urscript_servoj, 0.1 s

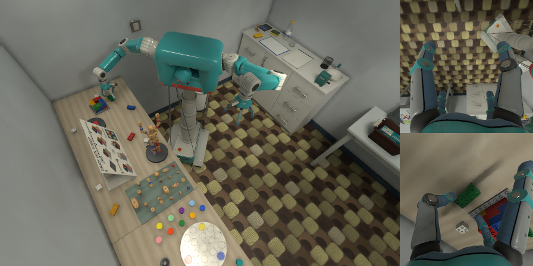R joints -42 52 25 94 63 -74 10, 99 -660 66, 0 0 -100, 83 -56 0, 53, tips 0 -33 123, 96 0 109, 0 33 123, -96 0 108. L joints 87 75 -51 95 -73 115 -46, 431 352 517, 0 0 -100, -2 -100 0, 126, tips 0 73 123, 73 0 123, 0 -73 123, -73 0 123. Torso joints 565. Base. Camera 1119 218 1321, -54 -4 -84, -19 98 7
servoj([-0.7282, 0.9149, 0.4357, 1.6424, 1.1070, -1.2951, 0.1683]) # right
rq_move(148) # right
set_thumb([0.000, -0.033, 0.123]) # right
set_index([0.096, 0.000, 0.109]) # right
set_middle([0.000, 0.033, 0.123]) # right
set_ring([-0.096, 0.000, 0.108]) # right
servoj([1.5167, 1.3071, -0.8927, 1.6569, -1.2802, 2.0018, -0.8022]) # left
rq_move(0) # left
set_thumb([0.000, 0.073, 0.123]) # left
set_index([0.073, 0.000, 0.123]) # left
set_middle([0.000, -0.073, 0.123]) # left
set_ring([-0.073, 0.000, 0.123]) # left
set_torso([0.565])
set_base([0.000, 0.000, 0.0000])

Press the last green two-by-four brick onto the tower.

servoj([-0.7234, 0.9152, 0.4318, 1.6342, 1.1076, -1.2941, 0.1640]) # right
set_ring([-0.096, 0.000, 0.109]) # right
servoj([1.5163, 1.3075, -0.8925, 1.6579, -1.2803, 2.0011, -0.8018]) # left
